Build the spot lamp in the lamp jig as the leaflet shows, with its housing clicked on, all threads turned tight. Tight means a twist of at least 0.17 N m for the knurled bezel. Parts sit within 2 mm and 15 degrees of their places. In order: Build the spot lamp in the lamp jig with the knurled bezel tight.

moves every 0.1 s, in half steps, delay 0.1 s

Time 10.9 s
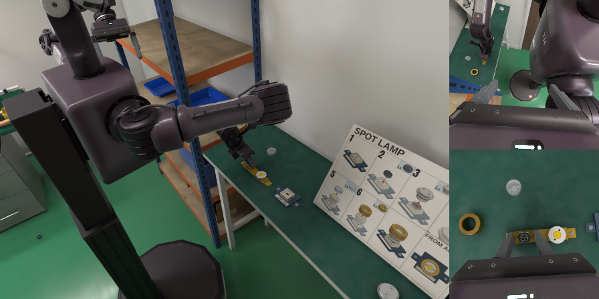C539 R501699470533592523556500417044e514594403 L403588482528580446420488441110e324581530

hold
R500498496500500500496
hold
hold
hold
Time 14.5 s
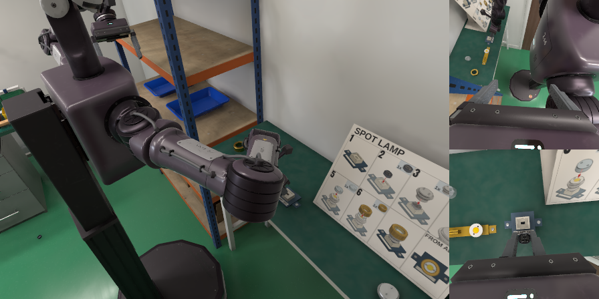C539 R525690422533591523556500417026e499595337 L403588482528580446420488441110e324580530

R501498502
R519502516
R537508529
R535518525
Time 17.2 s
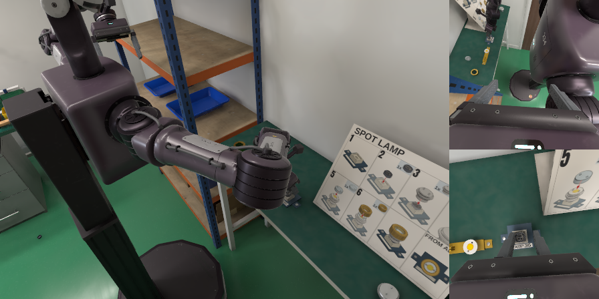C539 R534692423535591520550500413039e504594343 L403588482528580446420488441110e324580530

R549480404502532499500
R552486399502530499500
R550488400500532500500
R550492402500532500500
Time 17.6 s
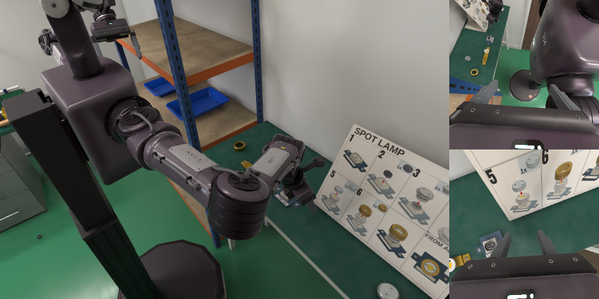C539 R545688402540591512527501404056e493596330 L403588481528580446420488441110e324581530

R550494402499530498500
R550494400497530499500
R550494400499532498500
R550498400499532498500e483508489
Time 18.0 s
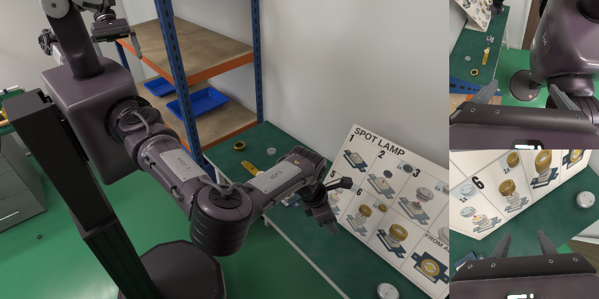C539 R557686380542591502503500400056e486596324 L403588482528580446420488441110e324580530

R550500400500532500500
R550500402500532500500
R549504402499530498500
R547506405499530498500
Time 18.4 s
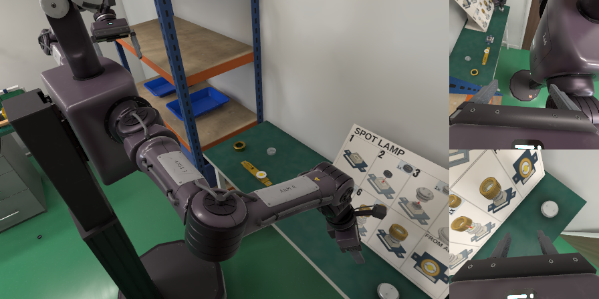C539 R569687358541591492479500402056e484597323 L403588481528580446420488441110e324580530

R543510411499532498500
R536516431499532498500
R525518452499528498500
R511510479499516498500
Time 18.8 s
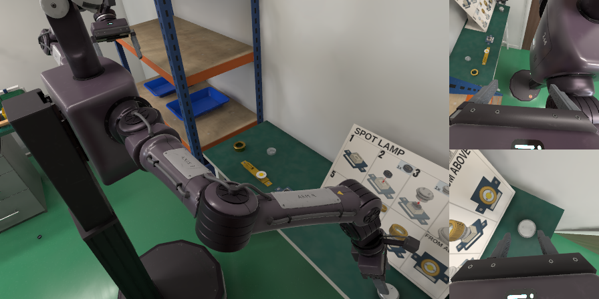C539 R579691340538591482456501410056e488596326 L404588481528580446420488441110e324580530

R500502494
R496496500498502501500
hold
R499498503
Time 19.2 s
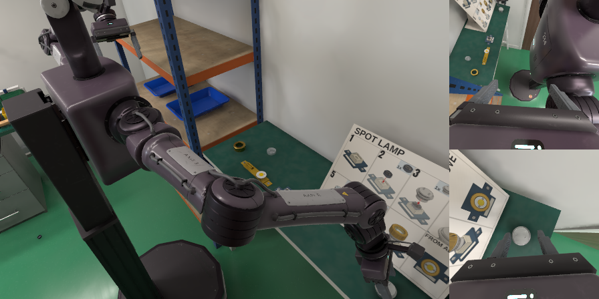C539 R579692338537591479452500412056e490596328 L403588481528580446420488441110e324580530

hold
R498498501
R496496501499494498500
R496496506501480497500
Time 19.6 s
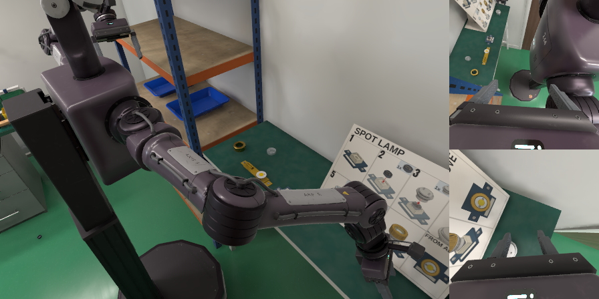C539 R580692339537591480452500412056e491596328 L404588481528580446420488441110e324580530

R495496508500468500500
R493496511500464500500
R494496513500464500500
R496496512500464500500
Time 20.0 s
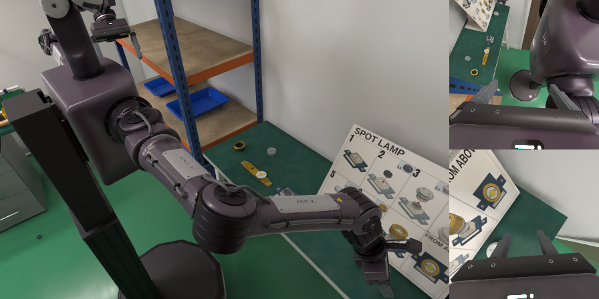C539 R579691341541590489474500403056e487596325 L403588481528580446420488441110e324580530

R496494512500464500500e482508492
R493496511500464500500
R493498511502464499500
R493500509500464500500
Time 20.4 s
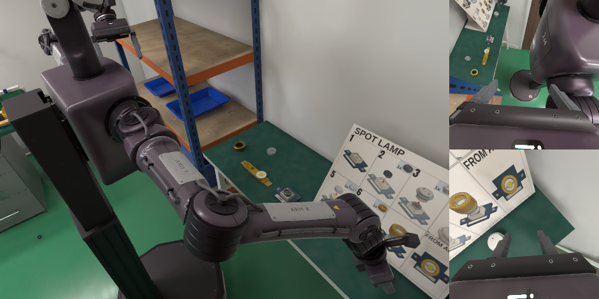C539 R578691343542591501502500400056e483598323 L403588481528580446420488441110e324580530

R495500510500464500500
R497502510500464500500
R498500505500470500500
hold
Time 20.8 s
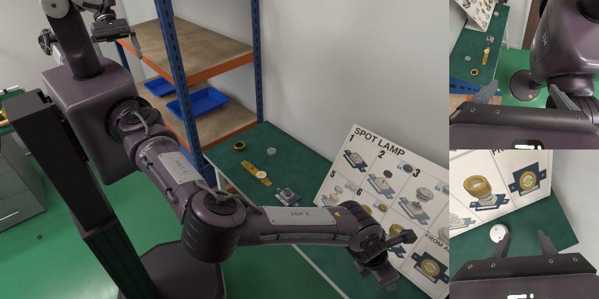C539 R578692345540591512529500404056e483597322 L403588481528580446420488441110e324580530

R497498503501496497500
hold
R497498499
R497496503500506500500
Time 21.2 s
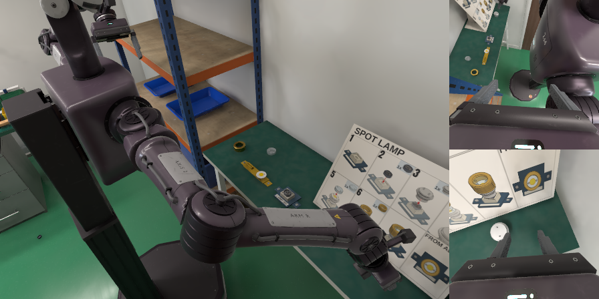C539 R578692346541590514533500406056e482597322 L403588481528580446420488441110e324580530

R495492515500520500500
R491488527500532500500
R488486537500536500500
R486486542500534500500
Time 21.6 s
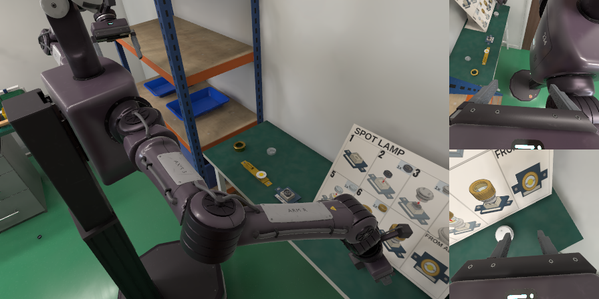C539 R577691349542590507516500401056e482597322 L404588481528580446420488441110e324580530

R485486546500534500500
R486490548500534500500
R490498542501536502500
R494508530501536502500
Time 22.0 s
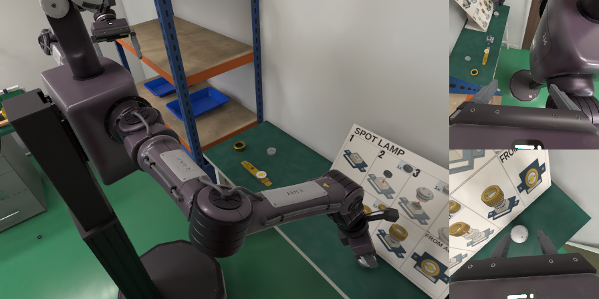C539 R574688360543590496490500401056e485597324 L403588481528580446420488441110e324580530

R497516514500534500500
R498516505500528500500
R498506501500516500500
R497500499
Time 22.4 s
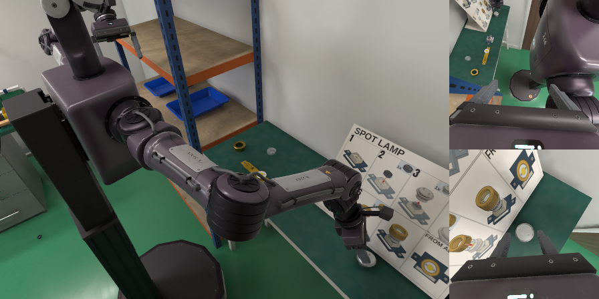C539 R574692363540591486467500406056e493596330 L404588482528580446420488441110e324580530

hold
hold
hold
hold
R497498503
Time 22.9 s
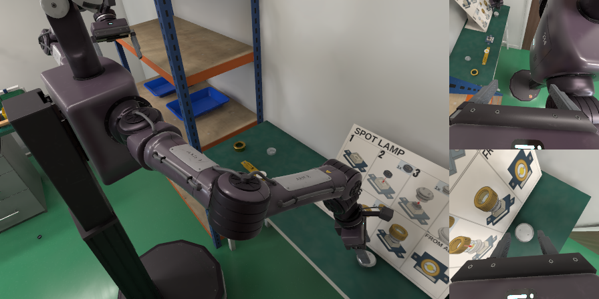C539 R574692363540591486466500406056e493596331 L403588481528580446420488441110e324580530

hold
hold
hold
R505516496
R514534492
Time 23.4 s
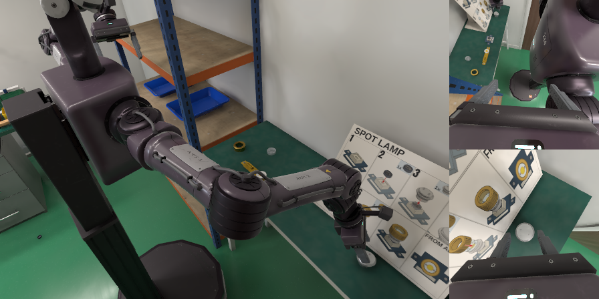C539 R574692363540591486467500406056e493596331 L403588481528580446420488441110e324580530

R515532494
R509520496
R504508499
hold
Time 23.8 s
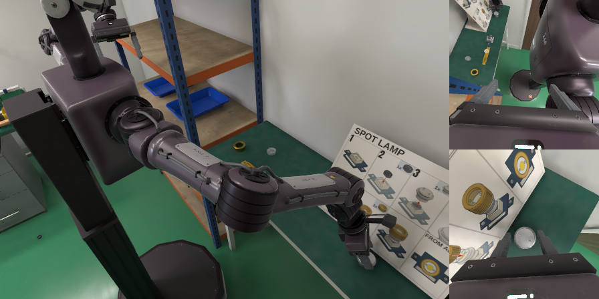C539 R577699362540591486467500406056e497596334 L404588482528580446420488441110e324580530

hold
R498496501500500500460
R498498501500500500460
R498498501500500500460
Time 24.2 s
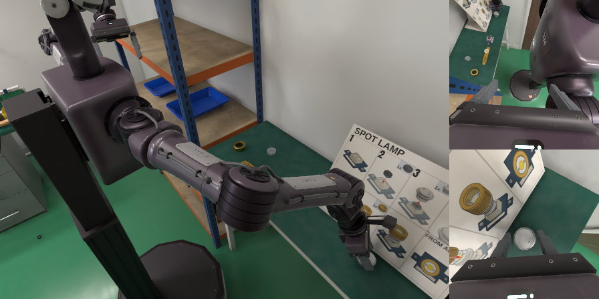C539 R577699362540591486467500406056e497596334 L403588481528580446420488441110e324580530

hold
R498496501500500500460
R498496501500500500490
R497498499500500500490
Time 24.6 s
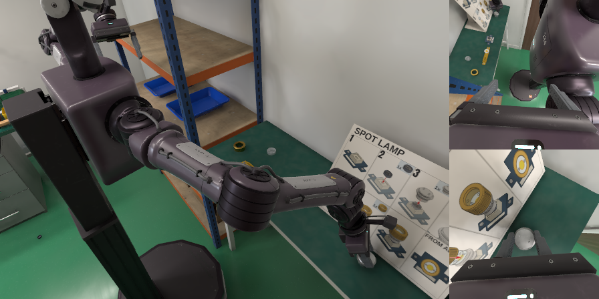C539 R577699362540591486467500406040e497596335 L403588481528580446420488441110e324580530

R497498499500500500490
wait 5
R496482501
R495468504499498498500
R488464513499484498500
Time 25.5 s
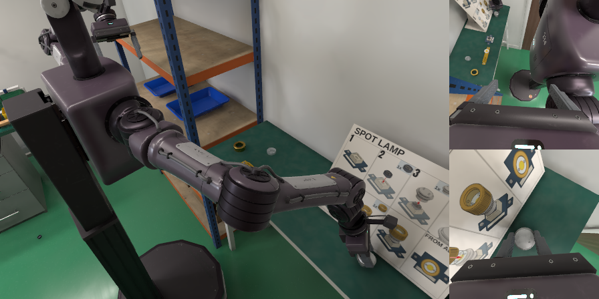C539 R577698362539591486467500406040e497596334 L404588481528580446420488441110e324580530

R479466525500470500500
R467468538500466500500
R458474548500464500500
R457478555500464500500
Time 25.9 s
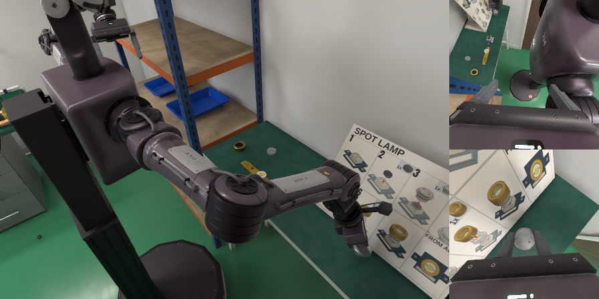C539 R573691367542591493484500401040e491596329 L403588481528580446420488441110e324580530

R455482556500464500500
R454484554500464500500e478506487
R454486554500466500500e482510487
R453488556503464501500
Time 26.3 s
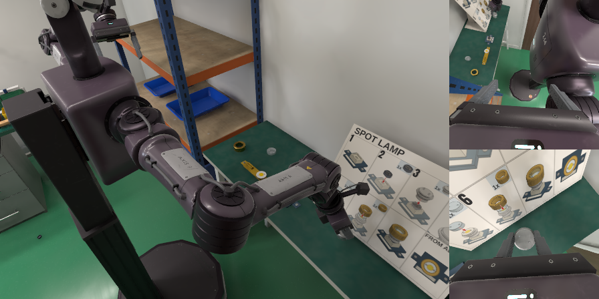C539 R563687379542591505513499401040e486597325 L403588482528580446420488441110e324580530

R450490555501464502500
R451492553500464500500
R452492554500464500500
R452492554500466500500
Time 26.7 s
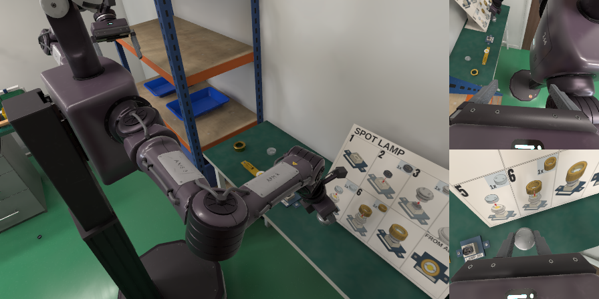C539 R553685391539591516539500408040e484597323 L403588481528580446420488441110e324580530

R453492556500464500500
R453494556502464499500
R452496554500464500500
R450498553500464500500
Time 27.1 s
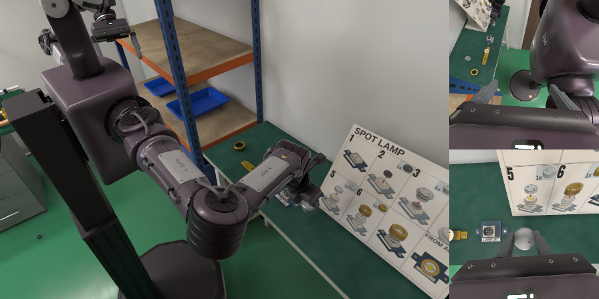C539 R543684404533591527563500422040e484597323 L403588482528580446420488441110e324580530

R451498551500464500500
R458500546500464500500
R462502540501466502500
R469504531501466502500
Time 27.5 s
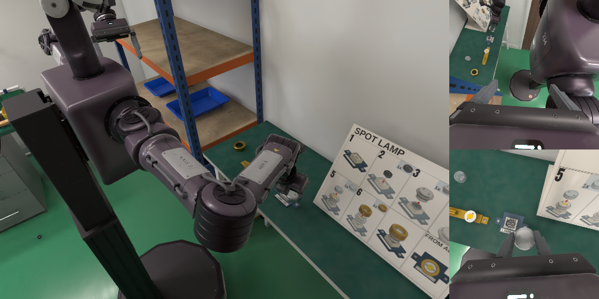C539 R533684415524591534582499443040e488596326 L403588482528580446420488441110e324580530

R476504522502466499500
R487504511502480499500
R494500502500494500500
R497498499
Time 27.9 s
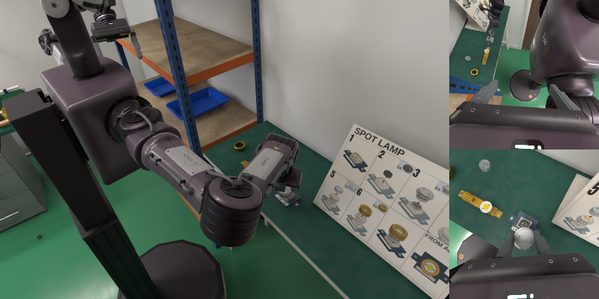C539 R528685420516591539593500462040e490596328 L403588482528580446420488441110e324580530

hold
R501500504
R509504524
R516510543
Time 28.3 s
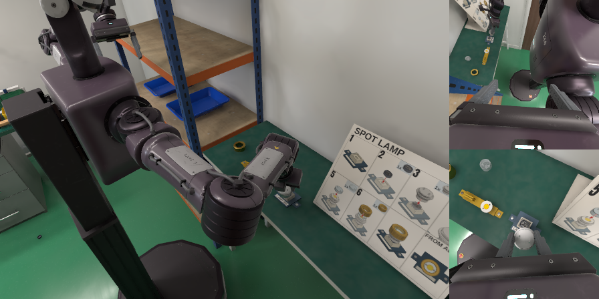C539 R528685421516591539593500463040e491596328 L403588482528580446420488441110e324580530

R517516540
R512522525
R504522509
R497518499e511496511
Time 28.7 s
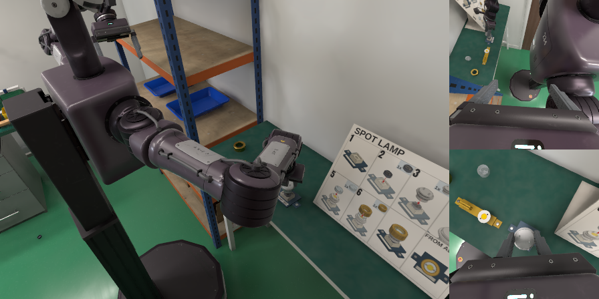C539 R531689429515591539593500463040e499596336 L404588482528580446420488441110e324580530

R497514497
R500510500
R497508499
hold
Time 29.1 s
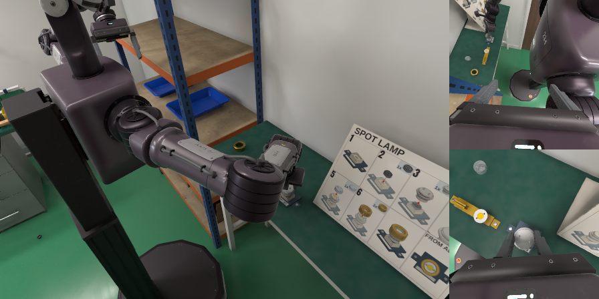C539 R531693429516591539593500463040e500595338 L403588481528580446420489441110e324580530

R497502499
hold
R497504499
R497512499498498501500
R497520499
R497528497496500501500
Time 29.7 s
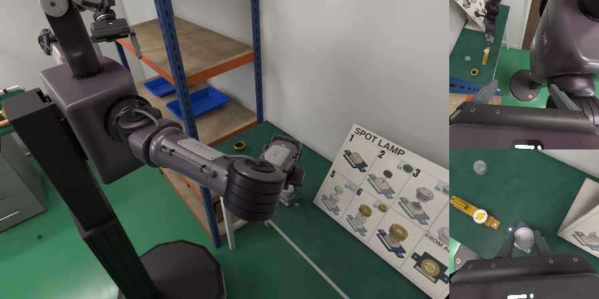C539 R531693429516591539593500463040e500595338 L403588481528580446420489441110e324580530

R497534497
R496538495
R497540497
R497542497495500504500
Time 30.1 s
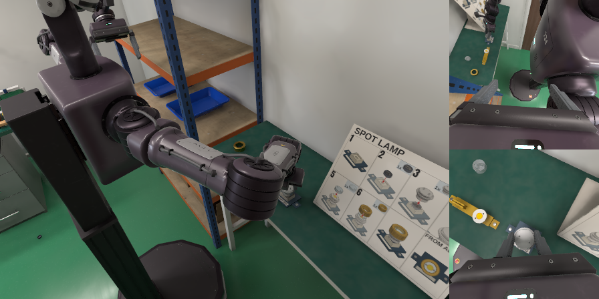C539 R531693429516591539593499463041e501595339 L402588481528580446420489442110e324580530

R499544496
hold
hold
R497524497499500503500
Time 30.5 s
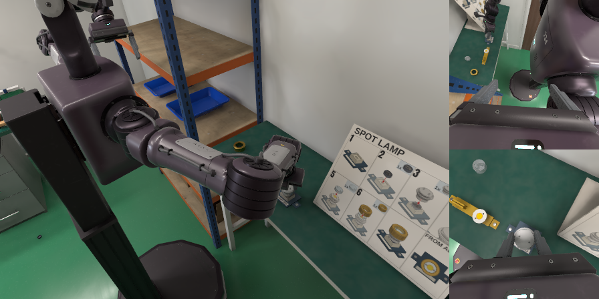C539 R531693429516591539593499463041e501596339 L402588481528580446420489441110e324580530

R497508497501500502500
R497502499
R497498499500500500512
hold
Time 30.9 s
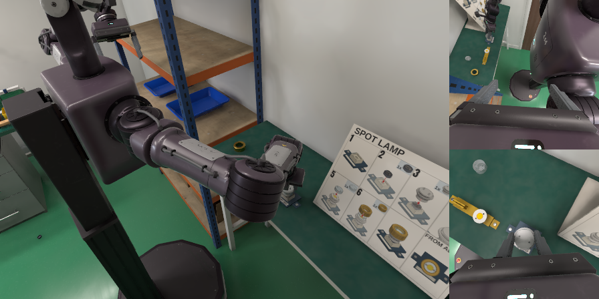C539 R532693429515591539593500463041e500596338 L404588482528580446420488441110e324580530

hold
hold
hold
hold
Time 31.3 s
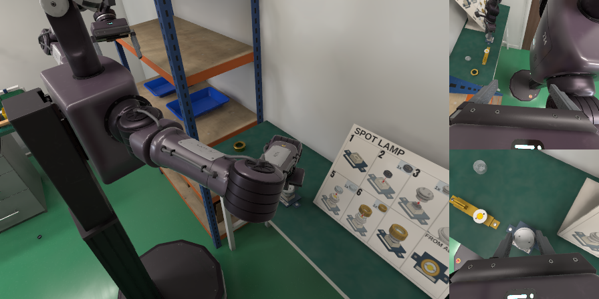C539 R531693429516591539593500463053e500596338 L403588482528580446420488441110e324580530

R497496499
R497476499
R494456502
R477454519500496500500
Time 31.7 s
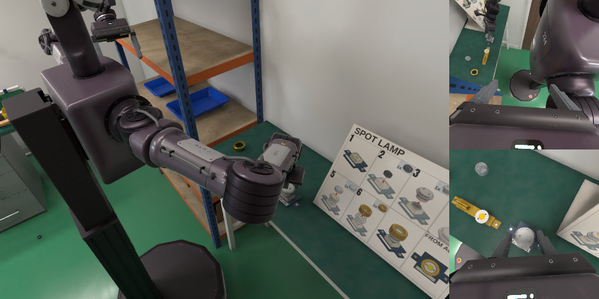C539 R531690429516591539593500463053e499595337 L403588482528580446420488441110e324580530

R457464540498494501500
R441484559498494501500e536492544
R430508569498494501500e543490563
R434524570498494501500
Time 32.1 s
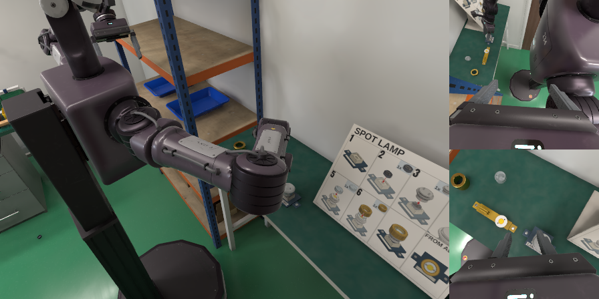C539 R521684439514591539594500467053e502594341 L403588481528580446420488441110e324580530

R439536564498494501500
R458540548500494500500
R476536528500494500500
R490520512
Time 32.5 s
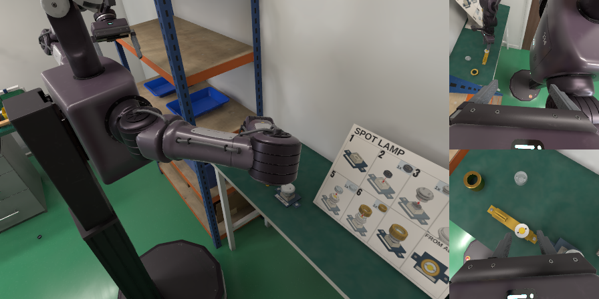C539 R510692452512592539596500471053e511595356 L403588482528580446420488441110e324580530

R496506501
hold
hold
hold
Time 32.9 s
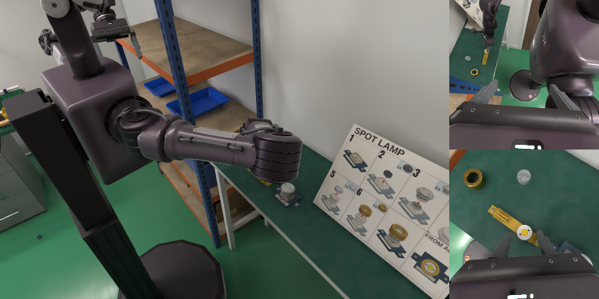C539 R509694453511591539596500472053e512596359 L403588482528580446420488441110e324580530

hold
hold
R501498497
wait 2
R499500498
hold
R499510503
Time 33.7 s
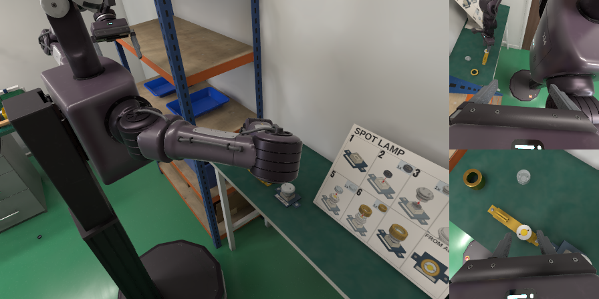C539 R510694452511591539596500472053e512596359 L403588482528580446420488441110e324580530

R500528511
R501536515
R502528512
R502516506
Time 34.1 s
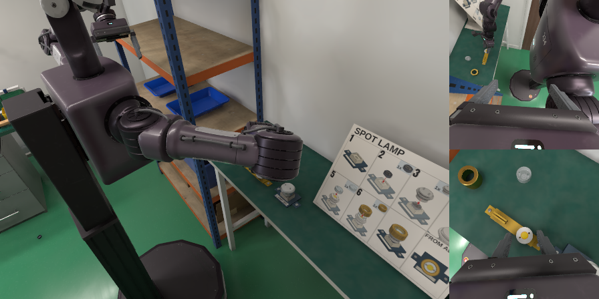C539 R510699455511592539596500472053e513598363 L403588482528580446420488441110e324580530

hold
hold
R497498499500500500497
hold
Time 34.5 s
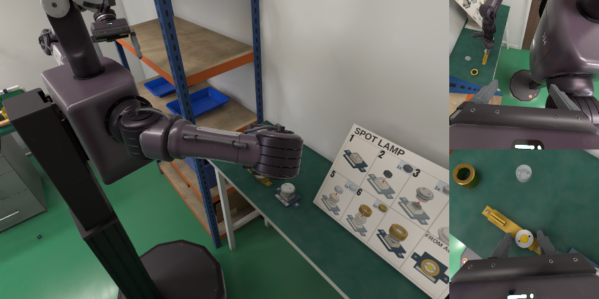C539 R510701455511592539596500472053e513599364 L403588482528580446420488441110e324581530

hold
R499500498
hold
R499500498500500500497
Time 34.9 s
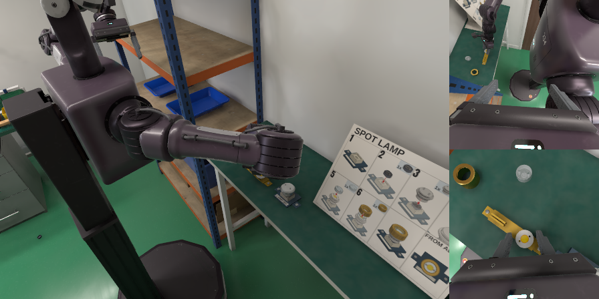C539 R510701456511592539596500472050e513599364 L403588482528580446420488441110e324581530

R499498498
R499498498500500500497
hold
R499498498500500500497
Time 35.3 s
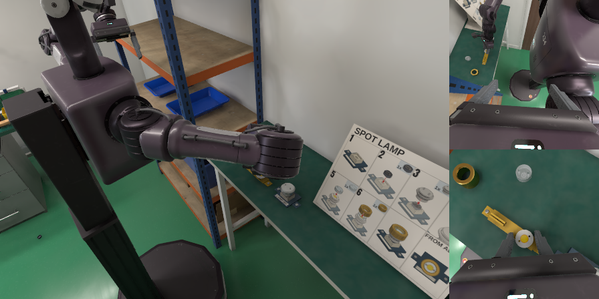C539 R510701455511592538596500472044e513599364 L403588482528580446420488441110e324580530

hold
R497500499500500500497
hold
R499500498500500500497
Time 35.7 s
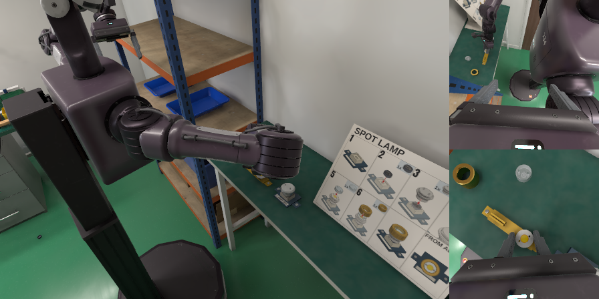C539 R510701455511592538596500472038e513599364 L403588482528580446420488441110e324580530

hold
R499500498500500500497
R499500498502500499497
R499500498502500499497
R499500498500500500497
R497500499500500500497
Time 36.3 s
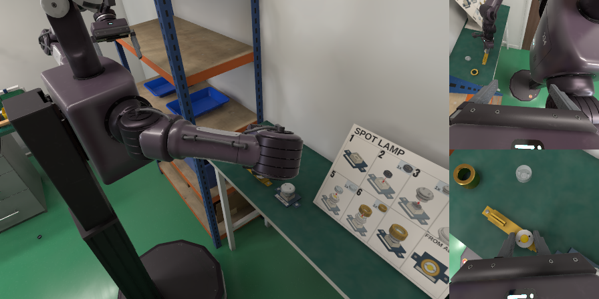C539 R510701455511591539596500472038e513599364 L403588482528580446420488441110e324581530

R497500499500500500497
R499498498500500500497
R499484498500500500497
R499470498500502500497
R502466495500514500497e500480500
